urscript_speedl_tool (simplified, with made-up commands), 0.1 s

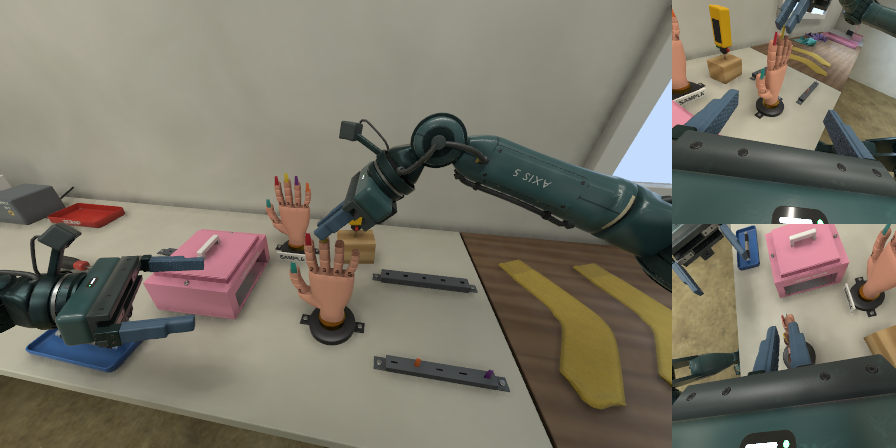R -19 224 346, -70 70 11, 17 1 99, 14. L -212 276 260, 92 22 32, 32 0 -95, 110. Base. Camera 475, 0 53 85, 100 0 0

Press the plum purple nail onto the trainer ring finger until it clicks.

right: speedl(in_tool([0.014, -0.010, -0.059, 0.00, 0.00, 0.00]), a=5)
right: rq_move(222)
left: speedl(in_tool([0.000, 0.000, 0.000, 0.00, 0.00, 0.00]), a=5)
left: rq_move(0)
set_base([0.000, 0.000, 0.00])
